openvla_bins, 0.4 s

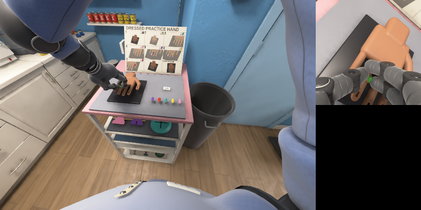R -207 -105 559, 13 17 98, 88 -48 -3, 0, tips 0 -11 176, 15 3 175, -15 14 178. Camera 432, 0 -67 -74

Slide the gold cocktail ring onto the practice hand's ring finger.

128 122 134 129 130 131 0 128 126 129 128 128 128 128 128 128
